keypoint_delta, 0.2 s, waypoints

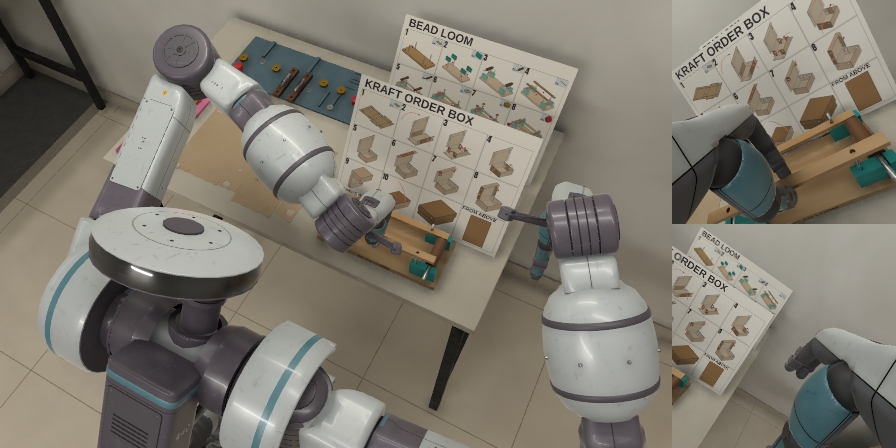R 331 941 547, -1 100 0, 47 0 88, 119, tips 21 -14 152, 30 130 154, 6 130 155. L 37 1158 691, 1 100 2, -37 2 -93, 2, tips 22 -42 153, 24 -72 155, 9 -56 79. Base. Camera 2068, -4 85 53, 100 5 0

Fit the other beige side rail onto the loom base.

R500500500t500500500i500500500 L500500500502501504498501496t503481494i503517493m500500500 B500500500
